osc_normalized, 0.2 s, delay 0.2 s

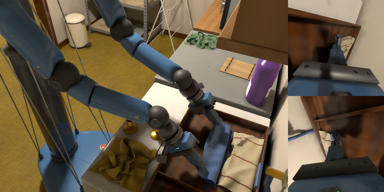R 735 -112 901, 74 0 -68, -68 0 -74, 3. L 735 107 901, 74 0 -68, 68 0 74, 3. Base. Camera 769 -592 1610, -34 66 -67, 89 46 0

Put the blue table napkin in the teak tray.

[-0.021, 0.000, -0.039, -0.003, 0.006, 0.000, 0.93, -0.023, -0.004, -0.039, 0.011, 0.013, 0.000, 0.93, 0.000, 0.000, 0.000]
